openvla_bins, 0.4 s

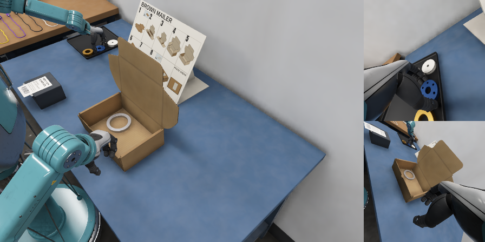R -207 107 716, 0 68 73, 30 -70 65, 43, tips 15 18 125, 21 76 125, 4 76 125. L -422 -384 1415, 1 67 75, -36 70 -62, 51, tips 15 -7 124, 21 -73 126, 4 -73 125. Base. Camera 1597, 0 -68 -73

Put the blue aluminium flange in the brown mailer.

128 128 128 128 128 128 114 128 128 128 128 128 128 128 128 128 129 112 106 129 130 131 90 128 117 127 127 136 126 128 132 126 128 128 128
